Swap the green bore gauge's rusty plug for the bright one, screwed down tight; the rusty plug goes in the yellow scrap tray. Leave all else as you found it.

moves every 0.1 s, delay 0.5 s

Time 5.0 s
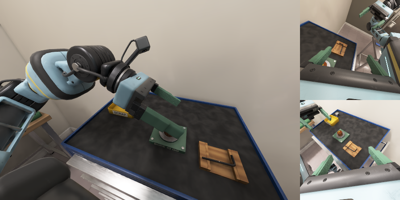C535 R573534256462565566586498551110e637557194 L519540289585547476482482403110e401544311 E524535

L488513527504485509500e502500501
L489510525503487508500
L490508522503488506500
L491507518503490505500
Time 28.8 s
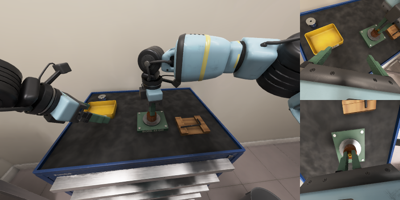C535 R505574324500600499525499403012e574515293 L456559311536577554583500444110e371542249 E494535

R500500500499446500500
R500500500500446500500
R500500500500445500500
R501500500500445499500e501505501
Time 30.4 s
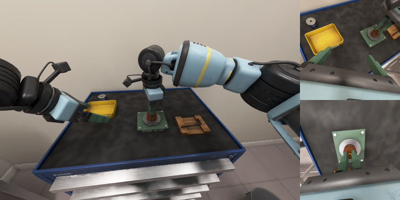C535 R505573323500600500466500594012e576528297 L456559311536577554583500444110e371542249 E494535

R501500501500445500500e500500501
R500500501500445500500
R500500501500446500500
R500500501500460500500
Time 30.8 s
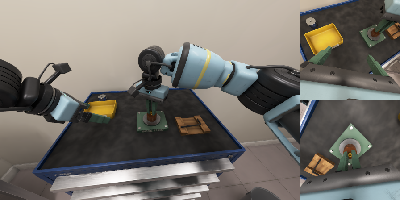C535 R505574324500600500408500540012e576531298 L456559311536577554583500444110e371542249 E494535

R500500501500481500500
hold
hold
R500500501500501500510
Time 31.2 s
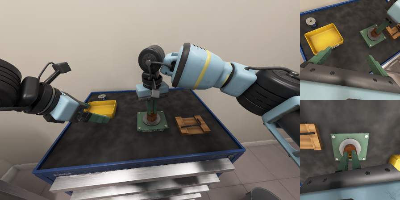C535 R505573324500600499408500460012e575532298 L456559311536577554583500444110e371542249 E494535

R500500501500501500507
hold
hold
R500500499500505500500
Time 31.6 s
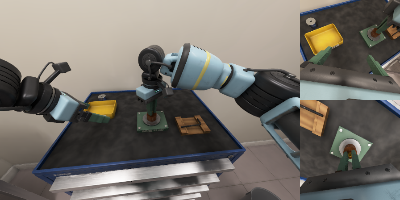C535 R505573324500600499429500429012e575533298 L456559311536577554583500444110e371542249 E494535

R500500499500525500500
R500500500501545500500
R500500500501553500500
R500500500500554500500
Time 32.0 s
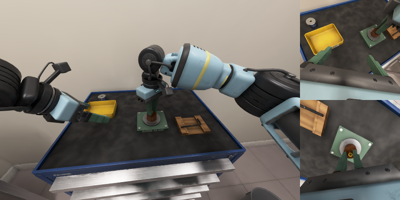C535 R505573324500600499429499430019e575533298 L456559311536577554583500444110e371542249 E494535

R500500500500555501500e501494500
R499500500500555501500
R500500500500555500500
R500500500500555500500e499494499
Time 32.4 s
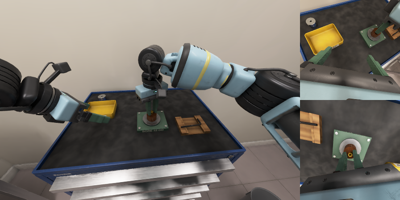C535 R505573324500600500405500468019e575532298 L456559311536577554583500444110e371542249 E494535

R500499501501555500500
R500500500501554500500
R500500500500554500500e500492498
R500500500500555500500
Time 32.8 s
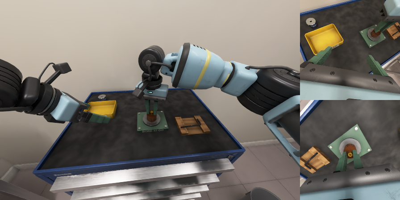C535 R505574324500600499412500547019e575531298 L456559311536577554583500444110e371542249 E494535

R500500500500555500500
R500500500501554500500
R500500500501555501500
R500500500500555501500e502491497
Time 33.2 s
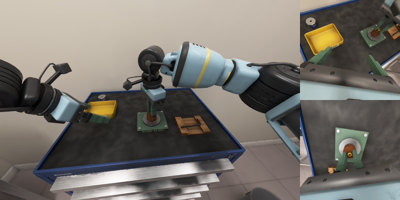C535 R505574324500600500465500593019e575528297 L456559311536577554583500444110e371542249 E494535

R500500500500555500500
R500499500501554500500
R500500500500555500500
R500500501500555500500
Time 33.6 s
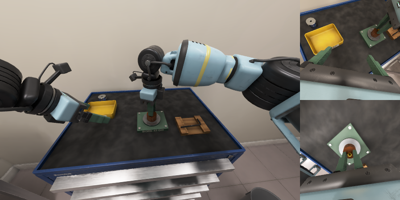C535 R505574324501600499544500590019e575525297 L456559311536577554583500444110e371542249 E494535

R500500500500555500500
R500500500501554500500e499489496
R500499500501554500500
R500500500500555500500
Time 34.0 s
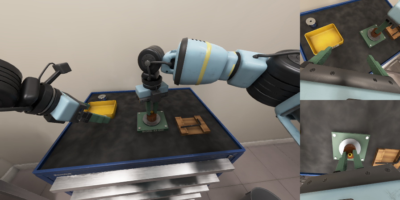C535 R505574324500600500598500520019e576521295 L456559311536577554583500444110e371542249 E494535

R500500500500555501500
R500500500500549501500
R500499500500529500500
R500500500500510500500
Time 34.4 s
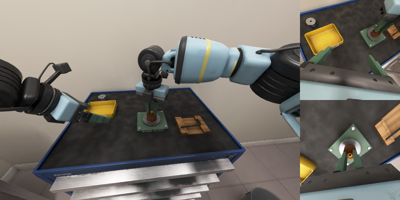C535 R505574324500600500587500450019e575518294 L456559311536577553583500444110e371542249 E494535

hold
hold
R500500500500500500481
hold
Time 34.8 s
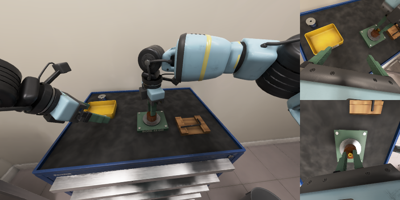C535 R505573324500600499526499403019e575515293 L456559311536577554583500444110e371542249 E494535

hold
hold
R500500501500495500500
R500500501500475500500e500500500
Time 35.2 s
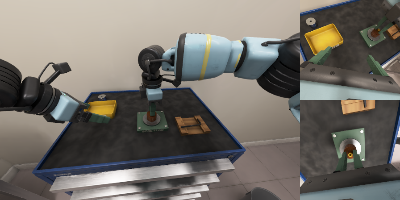C535 R505573324500600499517499401019e574514293 L456559311536577554583500444110e371542249 E494535

R500500501500455500500
R500500500500447499500
R500500500500446500500
R500500500500445500500
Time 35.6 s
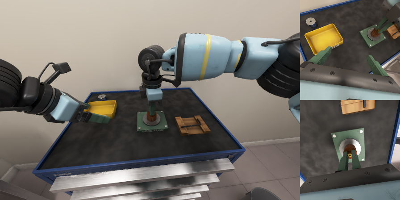C535 R505573324500600499517499401012e574514293 L456559311536577554583500444110e371542249 E494535

R500500500500445500500
R500500500500446499500
R500500500500446499500
R500500500499445499500
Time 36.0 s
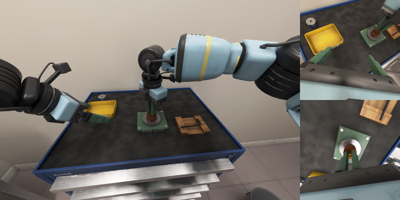C535 R505573324500600500573500432012e575517294 L456559311536577554583500444110e371542249 E494535

R501500499499445500500
R501500500499445500500e501504501
R501500500500445500500
R501500500500446499500
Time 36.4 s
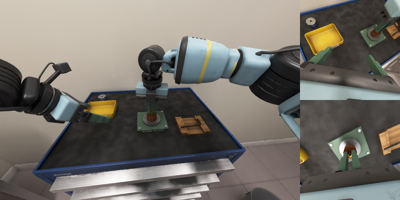C535 R505573324500600500600500497012e575521295 L456559311536577554583500444110e371542249 E494535

R501500500500445499500
R501500500500445500500
R501500500500446500500
R502500500500446499500
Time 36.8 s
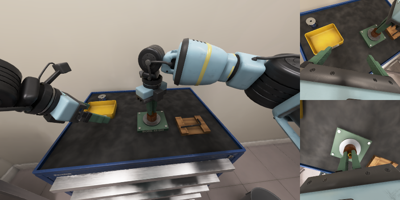C535 R505573324500600499570501571012e576524296 L456559311536577553583500444110e371542249 E494535

R501500501500445499500
R501500501499445499500
R501500501500445499500e500501500
R501500501500446500500
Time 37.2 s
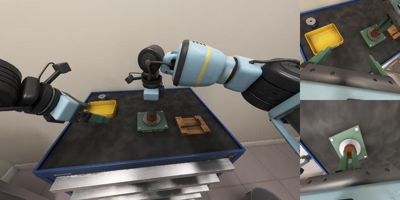C535 R504573324500600500486500599012e576528297 L456559311536577554583500444110e371542249 E494535

R501500501500445500500
R501500501500445500500
R501500501500446499500
R500500501500446499500
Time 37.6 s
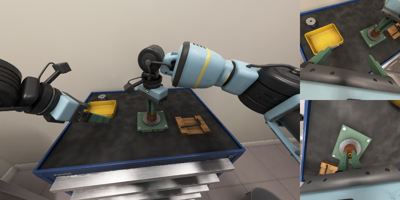C535 R504573324500600499424500565012e575530298 L456559311536577554583500444110e371542249 E494535

R500500501500450500500
R500500501500470500500
R500500501500490500500
hold
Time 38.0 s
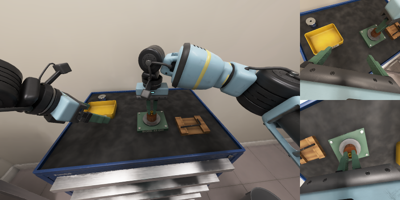C535 R505573324500600499402500480012e575532298 L456559311536577554583500444110e371542249 E494535

R500500501500500500500
hold
hold
R500500501500501500510
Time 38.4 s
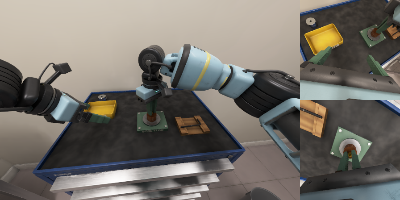C535 R505573324500600499428500431012e575534298 L456559311536577554583500444110e371542249 E494535

R500500501500501500507
hold
hold
R499500499500505500500
R499500500500525500500
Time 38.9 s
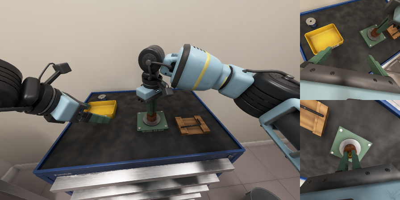C535 R505573324500600499429500429012e575534298 L456559311536577554583500444110e371542249 E494535

R500500500500544500500e501494499
R500500500501553500500
R500500500501555500500
R500500500500555500500
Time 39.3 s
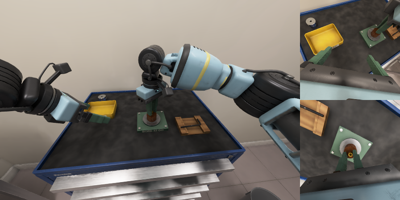C535 R505573324500600499427500432019e575534298 L456559311536577554583500444110e371542249 E494535

R500500500500554500500
R500500500500554500500e501493498
R500500500501555501500
R500500500501555500500
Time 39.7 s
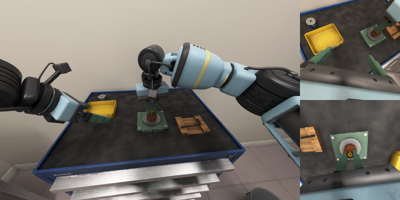C535 R505573324500600500400500498019e575531298 L456559311536577554583500444110e371542249 E494535

R500499500500555500500
R500500500500555500500
R501501500501554500500
R500500500501554500500e500492498
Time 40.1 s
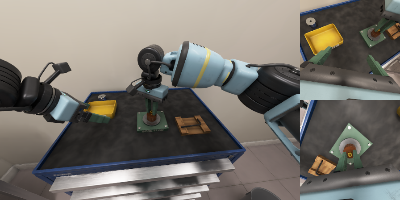C535 R505573324500600499423501564019e575529297 L456559311536577553583500444110e371542248 E494535

R500499500500555501500
R500500500500555501500
R500501500500555500500e499492498
R500500500501555500500
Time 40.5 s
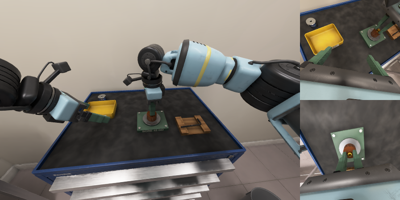C535 R505573324501600499494501600019e575527297 L456559311536577554583500444110e371542249 E494535

R500499500501555500500
R500500500500554500500
R500499501500554500500e499491497
R500500500500555500500
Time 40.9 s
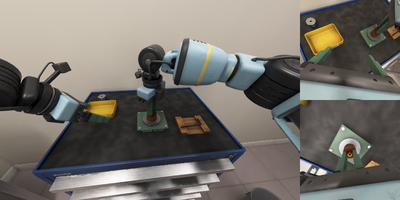C535 R505573324500600499576501565019e575524296 L456559311536577553583500444110e371542249 E494535

R500500500501555500500
R500500500501554500500
R500500500500555501500e500488495
R500500500500555501500
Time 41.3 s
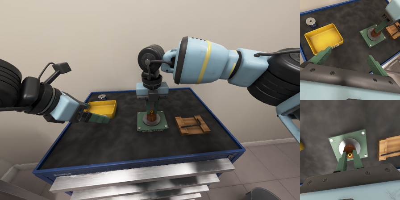C535 R505573324500600499600500499019e575521295 L456559311536577554583500444110e371542249 E494535

R500500500500550500500
R500499500500530500500
hold
R500500500
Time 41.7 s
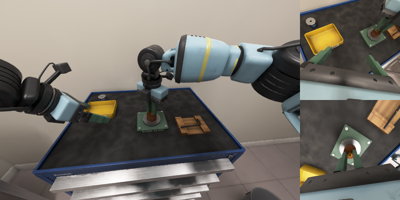C535 R505573324500600499560499420019e575516293 L456559311536577553583500444110e371542249 E494535

hold
R500500500500500500481
hold
hold
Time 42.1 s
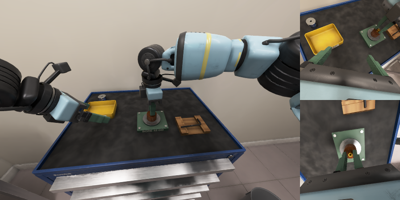C535 R505573324500600499517499401019e574514292 L456559311536577554583500444110e371542249 E494535

hold
R500500501500494500500
R499500501500475500500
R499500501500456500500
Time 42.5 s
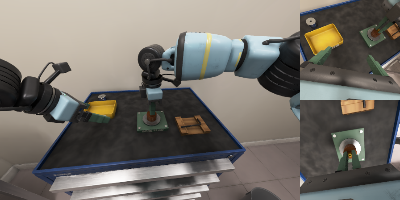C535 R505573324500600499517499401012e574514293 L456559311536577554583500444110e371542249 E494535

R500500500500447500500
R500500500500445500500
R500500500500445500500
R500500500500445500500
R500500500500445499500e500506502
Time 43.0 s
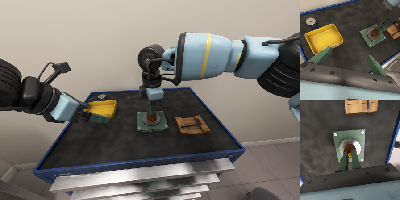C535 R505573324500600499532499405012e574515293 L456559311536577554583500444110e371542249 E494535

R500500500500445499500
R500500499499445499500
R501500499499446499500
R501500499500445500500
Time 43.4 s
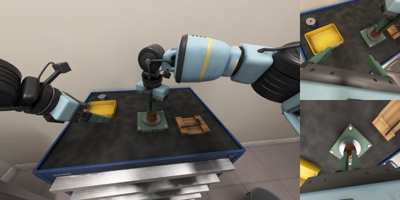C535 R505573324500600500590500457012e575519294 L456559311536577554583500444110e371542249 E494535

R501500500500445500500
R501500500499445499500e499504501
R501500500499446499500
R501500500500446499500
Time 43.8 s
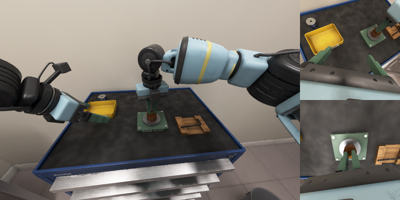C535 R505573324500600500593500537012e575522296 L456559311536577554583500444110e371542249 E494535

R502500500500445500500
R502500500500445500500
R502500501500446499500
R501500501500446499500
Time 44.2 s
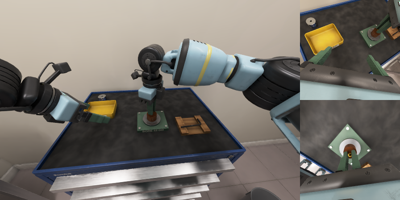C535 R504573324500600499536501593012e576525297 L456559311536577554583500444110e371542249 E494535

R501500501500445499500
R501501501500445500500e501501500
R501501501500446500500
R501500501500446499500
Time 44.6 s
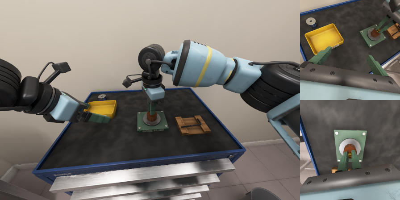C535 R505573323499600500457500590012e576528297 L456559311536577554583500444110e371542249 E494535

R500500501500445499500
R500500501500445500500
R500500501500451500500
R500499501500470500500
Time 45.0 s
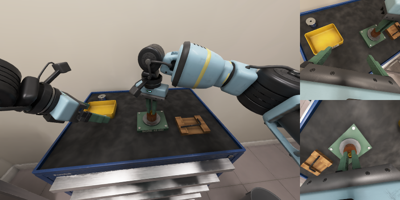C535 R505573323500600499405500530012e575530298 L456559311536577554583500444110e371542249 E494535

R500498501
R500498501
hold
hold
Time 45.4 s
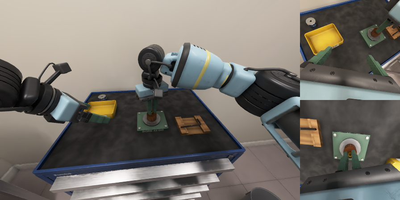C535 R505573324500600499413500451012e575533298 L456559311536577554583500444110e371542249 E494535

R499492500 L512502502500499500460
R500485499 L525504505500498500460
R502482500501500501500 L538507507500497500461
R506483500502501502500 L546508509500497500500
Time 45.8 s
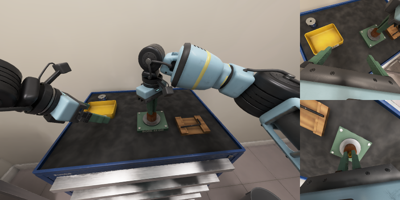C535 R505572324500600499429499430012e575533298 L456559311536577554583500444110e371542249 E494535

R516485499505502505500 L550509510500496500500e539495539
R525488499509504509500 L550509510500496500500
R530491499511505511500 L550508509500496500500
R530492499511504512500 L549507508501496500500
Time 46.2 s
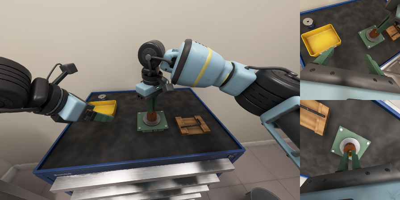C535 R505569324500600500429500430012e575531298 L461560312535577554584500445088e374542253 E494535

R530493498510504511500e548504482 L540507507501497500500
R530492498510504511500 L530505506500498499500
R529491499511504511500 L515503503
R529492499511504511500 L505501500500500500500
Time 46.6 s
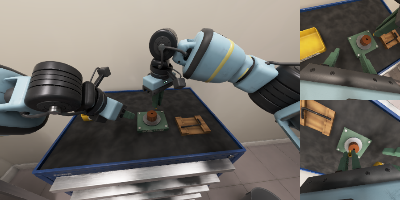C535 R511562323493599508426500432012e585529296 L482564316532577555587500450064e391540270 E494535

R524492499509504509500
R518494499506503506500
R509497499503502503500
R503499500
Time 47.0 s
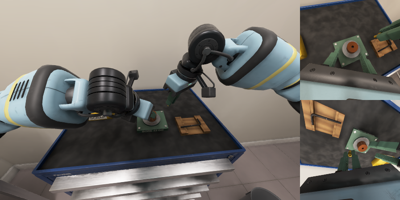C535 R524559323477594525422498437012e606532288 L499567319529577557589500454064e408540280 E494535

hold
hold
L503510507500500500493
L507520513
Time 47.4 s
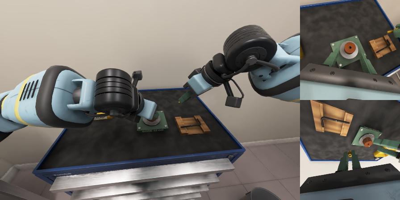C535 R534556322467586539419495441012e620536279 L501567319529577557589500454064e409540280 E494535

L508522514
L506517512
L505514509
L504512508
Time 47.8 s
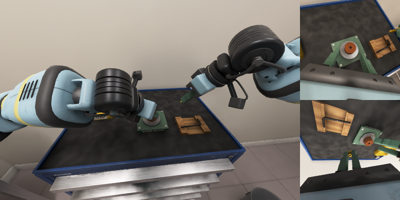C535 R535556322466585540419495442012e622536278 L501567319529577557589500454062e410541280 E494535

L503507505e502500501
L501502502
R500500500
L500499500500500500460
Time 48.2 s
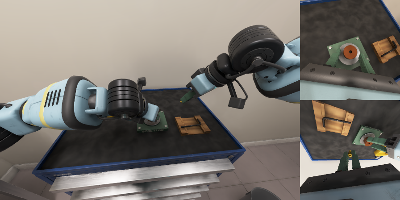C535 R535556322466585540419495442012e622536278 L503575325529577557589500454057e412545281 E494535

L500500500500500500460
L500500500500500500460
L500500500500500500460
L500500500500500500490
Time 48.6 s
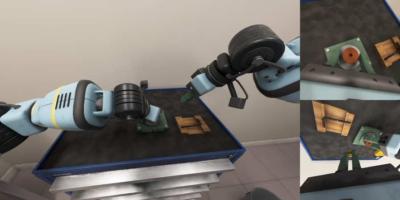C535 R535556322466585540419495442012e622536278 L504578327529577557589500454057e413546282 E494535

L500500500500500500490
L500500500500500500490
hold
hold
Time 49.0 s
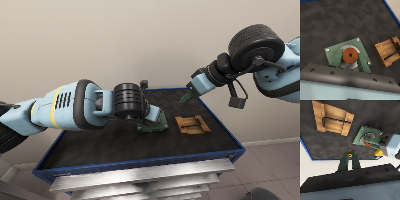C535 R535556322466585540419495442012e622536278 L505578327529577557589500454042e413546282 E494535

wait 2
L500492500
L499483500
L498478500
L494480501501499500500
L479484505500495500500
L463490510500491500500
L451496512500489500500
L447501512500489500500e466501483
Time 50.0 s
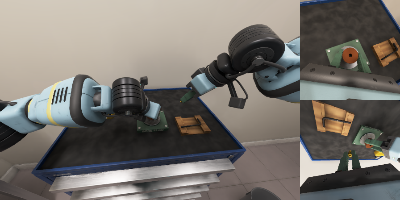C535 R535556322466585540419495442012e621536278 L504572327529577557589500454042e413543282 E494535

L445502513500489500500e466501481
L446502513500488500500e469502481
L446502513500488500500e472503481
L446501513500488500500e475501481
